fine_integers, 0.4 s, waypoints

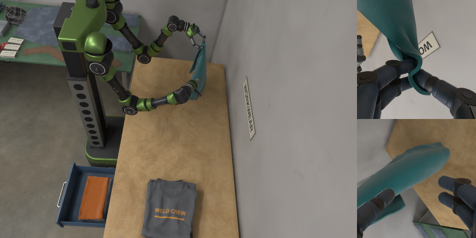R 632 -97 1132, 28 65 -71, -54 -50 -68, 56, tips 0 -37 145, 12 36 146, -12 36 146. L 668 89 1317, 65 -54 -53, 76 46 46, 0, tips 0 4 141, 12 -9 145, -12 -7 144. Base. Camera 383 -1261 2432, 9 56 -82, 99 -1 10
63230,-9665,113155,-22111,8182,-581,5556,0,-3697,14531,1151,3576,14648,-1151,3563,14638,66831,8919,131686,12614,17186,-685,0,0,393,14123,1151,-872,14477,-1152,-651,14435,0,0,0

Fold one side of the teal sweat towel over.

63227,-9666,113158,-22111,8182,-580,5603,0,-3724,14534,1151,3613,14652,-1151,3599,14642,66823,8920,131701,12619,17181,-683,0,0,-1389,13055,1151,750,13725,-1152,862,13701,0,1,0
